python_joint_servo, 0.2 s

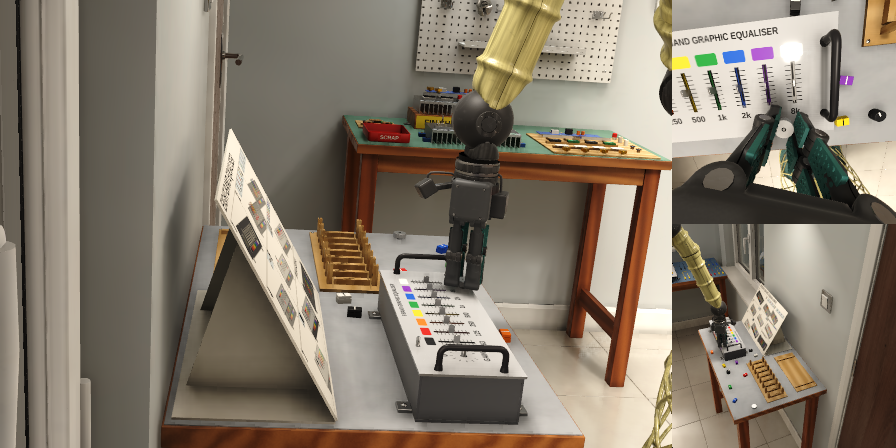R joints 144 8 -25 129 32 -17 21, 522 -437 81, 1 0 -100, -97 -24 -1, 20. Torso joints 602. Camera 1751 52 517, -83 -48 -28, -52 85 7
arm.servo_j([2.516, 0.136, -0.438, 2.247, 0.554, -0.302, 0.367])
arm.gripper.move(0.020)
torso.move(0.602)

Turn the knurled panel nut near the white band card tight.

arm.servo_j([2.474, 0.054, -0.484, 2.245, 0.760, -0.367, 0.655])
arm.gripper.move(0.000)
